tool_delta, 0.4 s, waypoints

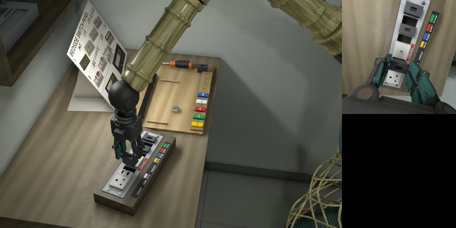R -129 969 932, 0 100 0, 91 0 -42, 46. Base. Camera 1868, 0 65 76, 100 0 0

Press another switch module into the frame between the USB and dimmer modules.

R495500514500499497490 B500500500
